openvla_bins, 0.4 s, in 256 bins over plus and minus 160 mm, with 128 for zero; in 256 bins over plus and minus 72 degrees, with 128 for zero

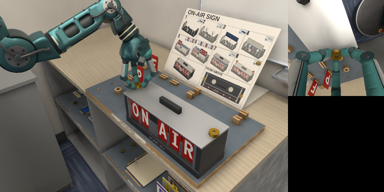R -21 -43 773, 5 82 57, -96 -12 27, 25, tips 0 -20 151, 18 11 151, -18 10 151. Base. Camera 555, -6 -82 -57

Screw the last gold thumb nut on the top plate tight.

128 128 128 125 85 98 42 128 128 128 128 128 128 128 128 128 128 128 128
